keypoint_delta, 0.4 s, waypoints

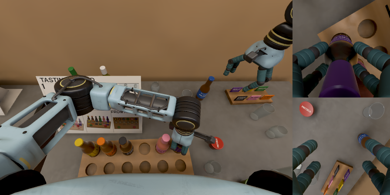R 330 345 300, -10 99 -5, -49 -1 87, 66, tips 18 -41 131, 19 41 131, -19 41 131, -19 -41 131. L 140 515 126, 17 98 -8, -46 1 -89, 33, tips 19 24 130, 19 -26 131, -19 -26 131, -19 25 131. Base. Head 0 57. Camera 1469, 0 84 54, 100 0 0

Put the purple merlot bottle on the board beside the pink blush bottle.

R500500500503500496499500504i500500500m500500500r500500500 L501452501479500469515500530t499518500i500484500m500484500r500517500 B500500500 E500500
